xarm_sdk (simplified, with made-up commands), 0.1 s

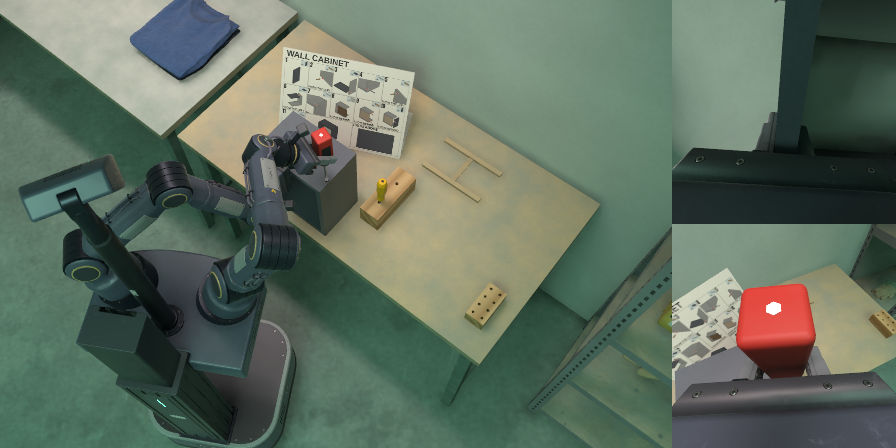R 412 -371 416, 50 -62 -61, -78 -63 0, 42. L 479 -276 272, 87 -50 0, 0 0 -100, 16. Base. Camera -528 -621 1924, 44 11 -89, 17 -98 -4
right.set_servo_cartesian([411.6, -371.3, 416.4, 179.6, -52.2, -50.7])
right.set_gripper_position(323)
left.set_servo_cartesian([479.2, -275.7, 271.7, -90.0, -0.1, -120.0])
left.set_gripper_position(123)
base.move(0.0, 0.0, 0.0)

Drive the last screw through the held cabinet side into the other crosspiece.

right.set_servo_cartesian([410.6, -373.0, 406.8, 180.2, -51.6, -53.1])
right.set_gripper_position(248)
left.set_servo_cartesian([479.0, -275.5, 273.2, -90.0, 0.0, -120.1])
left.set_gripper_position(0)
